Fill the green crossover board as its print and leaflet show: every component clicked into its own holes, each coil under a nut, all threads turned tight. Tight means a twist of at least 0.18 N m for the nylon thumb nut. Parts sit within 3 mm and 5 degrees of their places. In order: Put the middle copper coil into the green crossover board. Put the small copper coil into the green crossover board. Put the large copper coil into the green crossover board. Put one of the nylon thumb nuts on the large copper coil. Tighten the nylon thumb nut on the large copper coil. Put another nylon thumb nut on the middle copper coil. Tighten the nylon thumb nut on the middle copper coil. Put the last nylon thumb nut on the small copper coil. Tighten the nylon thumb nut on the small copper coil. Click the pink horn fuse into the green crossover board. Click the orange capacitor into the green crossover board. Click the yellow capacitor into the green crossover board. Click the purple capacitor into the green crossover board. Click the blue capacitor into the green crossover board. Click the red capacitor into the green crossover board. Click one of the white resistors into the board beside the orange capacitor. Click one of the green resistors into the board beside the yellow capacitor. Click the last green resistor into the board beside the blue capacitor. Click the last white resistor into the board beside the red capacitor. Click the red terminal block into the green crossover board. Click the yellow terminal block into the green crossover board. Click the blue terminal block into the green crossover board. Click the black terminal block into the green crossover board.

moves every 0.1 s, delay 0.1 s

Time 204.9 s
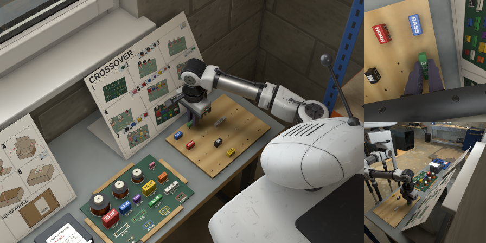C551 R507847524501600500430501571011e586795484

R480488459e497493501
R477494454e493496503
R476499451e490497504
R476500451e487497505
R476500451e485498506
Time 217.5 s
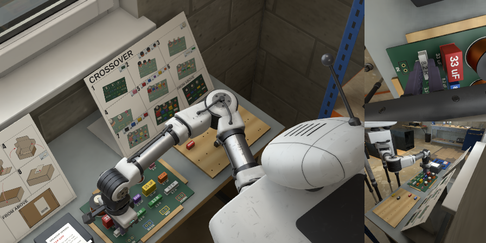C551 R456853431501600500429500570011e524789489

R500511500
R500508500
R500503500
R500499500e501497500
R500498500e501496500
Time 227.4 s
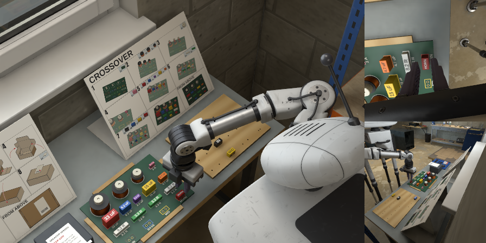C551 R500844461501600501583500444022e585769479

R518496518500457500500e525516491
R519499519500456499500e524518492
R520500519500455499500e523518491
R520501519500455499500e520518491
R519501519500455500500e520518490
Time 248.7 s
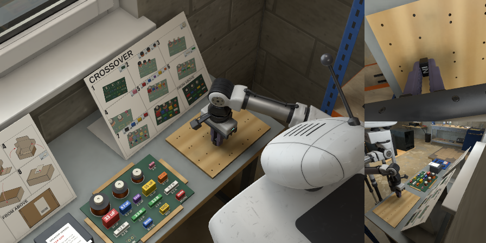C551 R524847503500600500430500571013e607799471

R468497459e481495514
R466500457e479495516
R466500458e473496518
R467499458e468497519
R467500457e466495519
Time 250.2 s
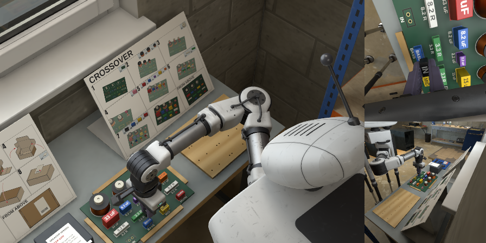C551 R473845437501600501430500571013e543789492

R479503472e463499494
R485505481e473502494
R492510490e486505497
R497514496e496506500
R500513500
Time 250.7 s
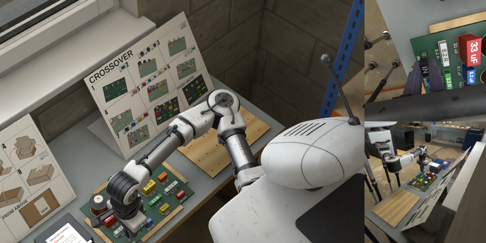C551 R463847424501600501430500571013e524789489

R500508501
hold
hold
hold
R500501500
R501502499500499500500
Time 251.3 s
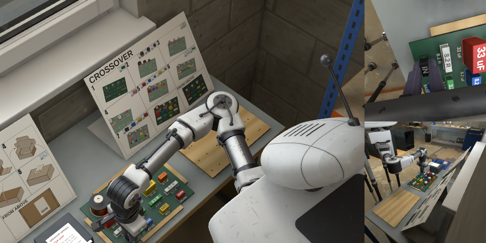C551 R462851424501600501430500571013e524791489

R501504499
R500506500
R500509500
R500511500
R500511500
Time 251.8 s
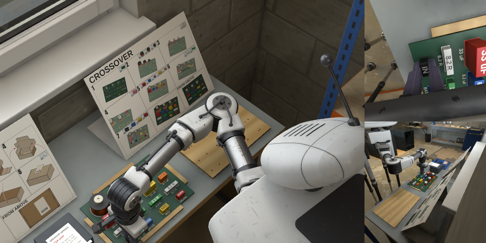C551 R463853424500600501429500570013e524792489

R500513500
R501510500
R501507500
R501502500
R501498500
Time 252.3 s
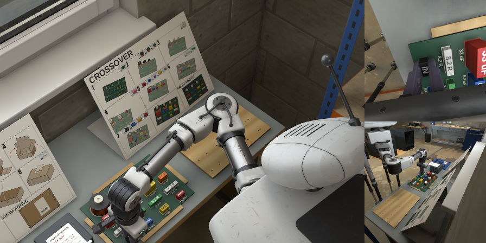C551 R462854424500600501429500570013e524793489

R500497500
hold
hold
R501497500
R501497500500500500510
R501497500500500500508
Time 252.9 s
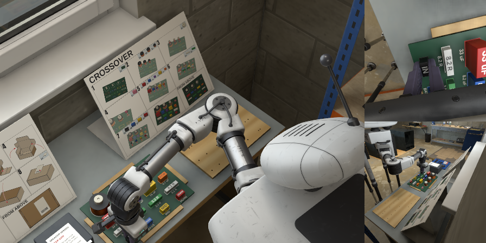C551 R462853424501600500429500570013e524793489

hold
hold
R500495500
R499484500e501489500
R499469500e500481498
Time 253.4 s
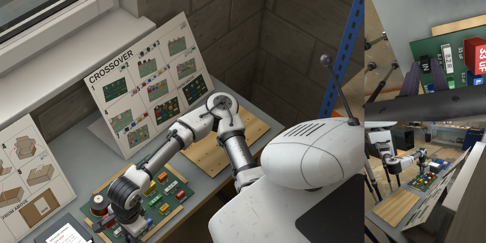C551 R463852424501600500429500570021e524792489

R500456500e502476498
R500449500500500500529
R500447500
R500447500
R500447500e500475494
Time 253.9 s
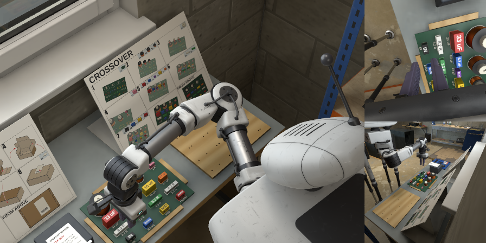C551 R463827424500600501429500570023e525781488

R500453499e499476493
R500465499e500482495
R500479500e501489497
R500491501
R500498500
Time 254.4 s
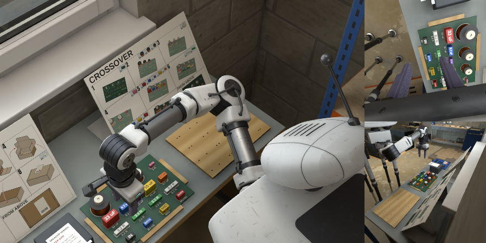C551 R463808424500600501429500570050e525770485

hold
R500500500499500500500
hold
hold
hold
hold
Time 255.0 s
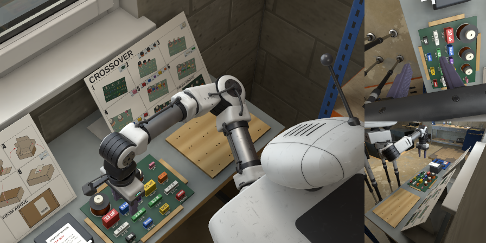C551 R463808424500600500429500570050e525770485

hold
hold
hold
hold
hold
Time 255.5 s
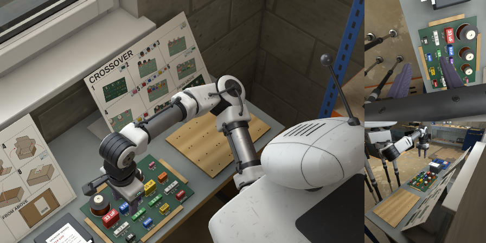C551 R463808424500600500429500570050e525770485

hold
hold
hold
hold
hold
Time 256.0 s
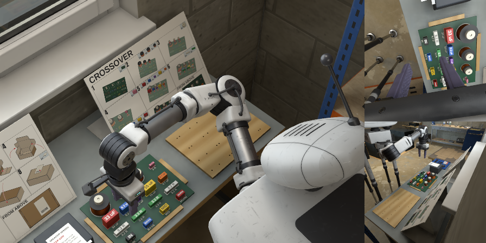C551 R463808424500600500429500570050e525770485

done
